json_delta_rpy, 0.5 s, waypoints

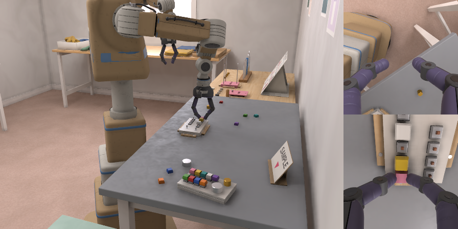R 350 -121 883, 1 0 -100, -81 58 0, 12, tips 0 -14 145, 0 15 146. L 306 321 1061, 0 1 -100, 94 33 0, 32, tips 0 24 147, 0 -24 147. Base. Camera -132 -1377 1378, 24 91 -34, 97 -26 -1

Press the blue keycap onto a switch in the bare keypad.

{"right": {"position": {"x": -5.8, "y": -19.0, "z": 29.2}, "rotation": {"roll": -0.1, "pitch": 0.0, "yaw": 1.5}, "grip": 0.18, "thumb": {"thumb_x": 0.0, "thumb_y": -6.4, "thumb_z": 1.0}, "index": {"index_x": 0.0, "index_y": 5.9, "index_z": 1.0}}, "left": {"position": {"x": -0.3, "y": 0.1, "z": 0.4}, "index": {"index_x": 0.0, "index_y": 0.0, "index_z": -0.1}}}
